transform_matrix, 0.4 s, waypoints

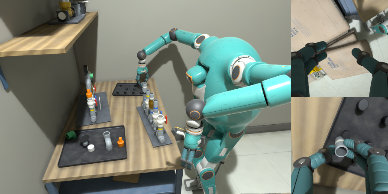R 410 -471 50, 0 0 -100, 95 31 0, 13, tips 0 -15 144, 12 15 146, -12 16 146. L 304 444 143, 0 -1 -100, -59 -81 1, 48, tips 0 33 145, 12 -32 146, -12 -32 147. Base. Camera 522 987 745, -8 -87 -49, -99 10 -3
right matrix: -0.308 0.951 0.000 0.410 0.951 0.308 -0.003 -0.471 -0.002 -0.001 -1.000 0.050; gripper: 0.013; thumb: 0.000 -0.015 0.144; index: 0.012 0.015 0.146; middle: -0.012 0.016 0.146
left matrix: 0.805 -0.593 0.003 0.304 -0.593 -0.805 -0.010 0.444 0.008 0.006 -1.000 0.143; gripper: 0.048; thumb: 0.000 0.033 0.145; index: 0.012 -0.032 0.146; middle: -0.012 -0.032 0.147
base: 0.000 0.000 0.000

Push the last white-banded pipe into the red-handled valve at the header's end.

right matrix: -0.308 0.951 0.000 0.410 0.951 0.308 -0.003 -0.471 -0.002 -0.001 -1.000 0.082; gripper: 0.000; thumb: 0.000 0.013 0.128; index: 0.012 -0.007 0.135; middle: -0.012 -0.009 0.135
